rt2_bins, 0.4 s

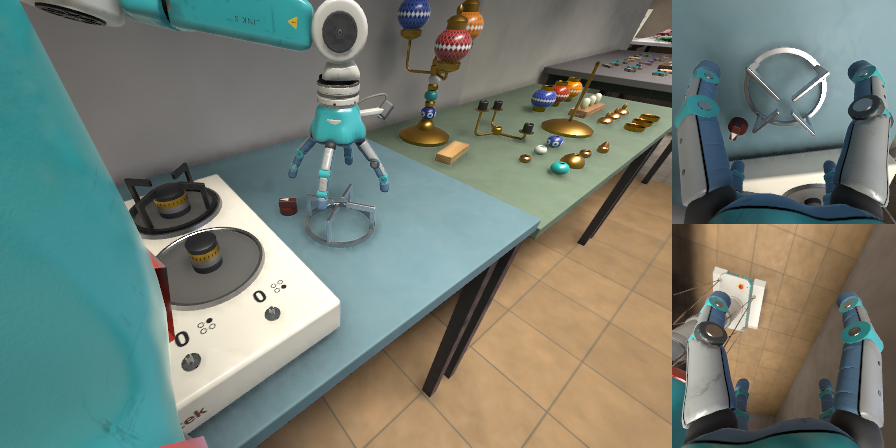R 304 -368 348, 1 1 -100, -49 -87 -1, 126, tips 0 -73 123, 72 0 123, 0 72 123, -72 0 123. L 401 408 94, -1 0 -100, 58 -82 0, 126, tips 0 80 119, 80 0 119, 0 -80 119, -80 0 119. Base. Head 52 38. Camera 130 68 340, 49 62 -61, 78 -62 0

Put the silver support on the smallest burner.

0 128 128 128 128 128 128 0 128 128 128 128 128 128 128 128 128 128 128 128 130 127 127 128 128 128 0 128 128 128 128 128 128 128 128 128 128 128 128 128 128 128 128 128
